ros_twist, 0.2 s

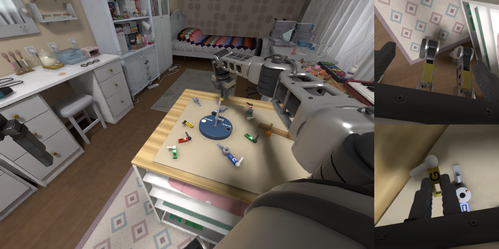R 533 -578 68, -1 -30 -95, -100 4 0, 14. L 378 142 228, 0 0 -100, 0 -100 0, 110. Base. Head -35 41. Camera 110 -47 442, 62 -43 -66, -57 -82 0

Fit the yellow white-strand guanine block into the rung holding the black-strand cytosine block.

right_twist: {linear: {x: -0.088, y: 0.011, z: -0.038}, angular: {x: 0.01, y: 0.02, z: 0.03}}
right_gripper: {position: 0.009}
left_twist: {linear: {x: 0.000, y: 0.000, z: 0.000}, angular: {x: 0.00, y: 0.00, z: 0.00}}
left_gripper: {position: 0.110}
cmd_vel: {linear: {x: 0.000, y: 0.000}, angular: {z: 0.00}}
head: {pan: 0.00, tilt: 0.00}
